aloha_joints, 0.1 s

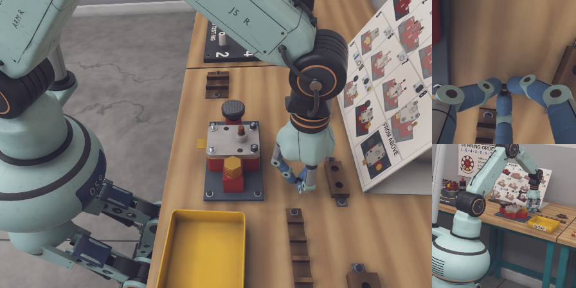R joints 6 28 88 2 53 6, 522 -55 847, 0 1 -100, 97 -23 0, 8, tips 0 -11 146, 11 6 146, -10 6 146. Torso joints 162. Base. Camera 467 -460 1359, -16 67 -72, 98 17 -7
[0.105, 0.481, 1.544, 0.033, 0.922, 0.104, 0.06, 0.000, -0.011, 0.146, 0.011, 0.006, 0.146, -0.010, 0.006, 0.146, 0.162, 0.000, 0.000, 0.000]

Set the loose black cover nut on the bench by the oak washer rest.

[0.106, 0.495, 1.556, 0.034, 0.896, 0.207, 0.00, 0.000, -0.003, 0.142, 0.001, -0.001, 0.140, 0.001, 0.000, 0.140, 0.162, 0.000, 0.000, 0.000]
